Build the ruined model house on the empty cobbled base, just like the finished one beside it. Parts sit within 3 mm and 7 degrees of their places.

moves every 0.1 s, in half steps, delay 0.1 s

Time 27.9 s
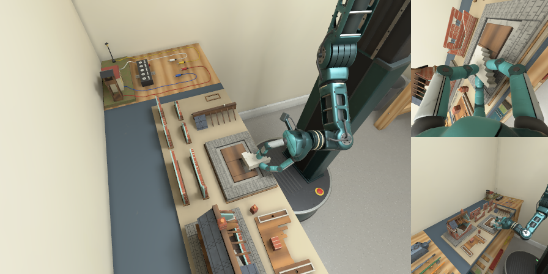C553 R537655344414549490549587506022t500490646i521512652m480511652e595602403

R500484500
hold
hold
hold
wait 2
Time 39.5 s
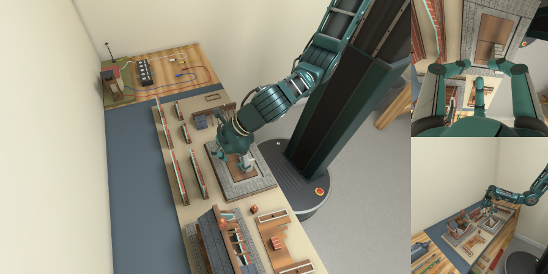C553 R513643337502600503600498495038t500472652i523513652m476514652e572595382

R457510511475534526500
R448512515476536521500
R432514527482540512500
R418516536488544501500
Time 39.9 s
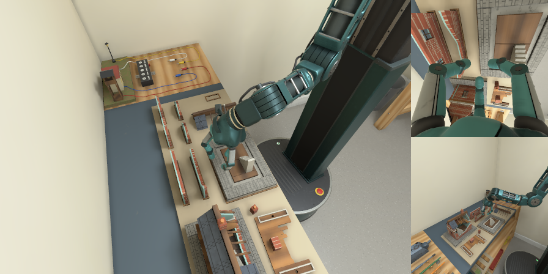C553 R503645339484598486595511470040t500472653i524514652m476514653e576598387

R413514533492544489500
R419514525494542483500
R435516520498534480500
R453518518498526482500
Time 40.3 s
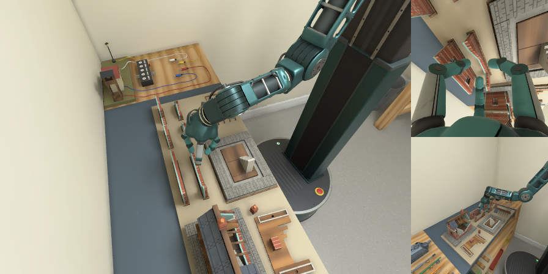C553 R486648345488598485581501441040t500472653i524514653m476514653e563592383

R472516512499518486500
R486512509500510492500
R495506505
R498502502500502500500
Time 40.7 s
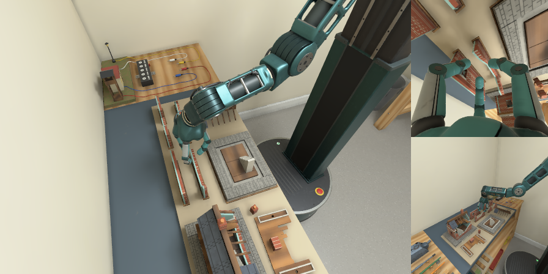C553 R480652348496599486574494433040t500472653i524514653m476514653e552585379

hold
hold
R500510498
R502522498502498500500
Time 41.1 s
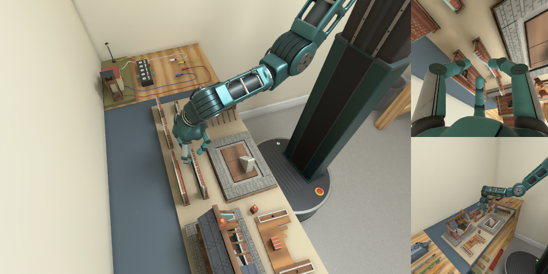C553 R480652348495599486573494432040t500472653i524514653m476514653e551585379

R502532498
R500536498
R500536500
R500532500t500502500i498499500m502499500
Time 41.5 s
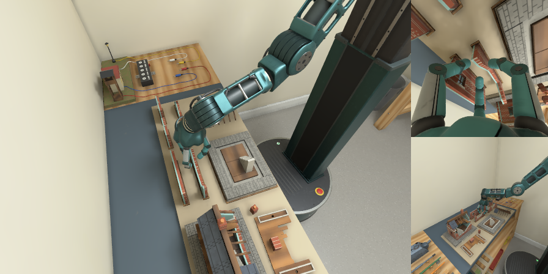C553 R480659347496599487574494433040t500472653i524514653m476514653e550583378

R498522500t500505498i494497498m506497498
R498512500t500502500i498499500m502499500
R500506502t500505499i494496498m506496498
Rt500499501i502501501m498501501
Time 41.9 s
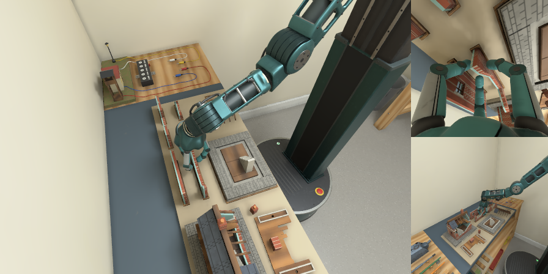C553 R480663348496599486574494433033t500475652i521512652m479512652e548582377

hold
Rt500501501i500500501m500500501
Rt500505500i497498500m504498500
hold
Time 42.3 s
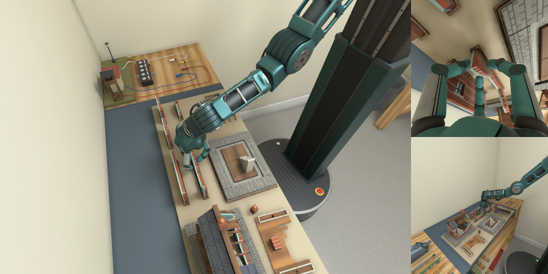C553 R480663348496599486574494433032t500476653i521512652m479512653e548582377

Rt500506500i496498500m504497500
Rt500505500i496498500m504498500
Rt500505500i496498500m504498500
Rt500505500i501500500m504498500
